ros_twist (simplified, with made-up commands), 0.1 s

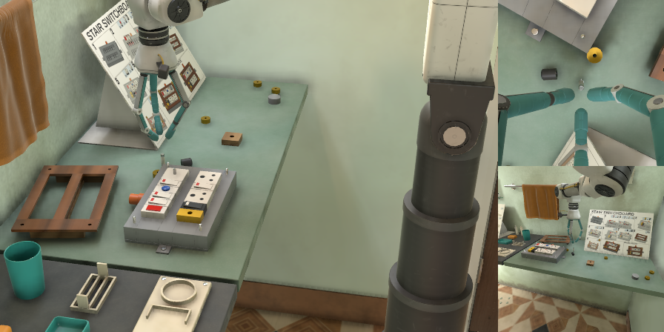R 569 -249 81, 0 0 -100, 100 0 0, 17, tips 0 -15 200, 13 7 199, -13 8 199. Base. Camera 88 1057 779, 19 -85 -49, -98 -21 -1

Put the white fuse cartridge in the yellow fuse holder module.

twist: {linear: {x: -0.001, y: 0.002, z: -0.042}, angular: {x: 0.00, y: 0.00, z: 0.00}}
gripper: {position: 0.017}
thumb: {thumb_x: 0.000, thumb_y: 0.000, thumb_z: 0.000}
index: {index_x: 0.000, index_y: 0.000, index_z: 0.000}
middle: {middle_x: 0.000, middle_y: 0.000, middle_z: 0.000}
cmd_vel: {linear: {x: 0.000, y: 0.000}, angular: {z: 0.00}}
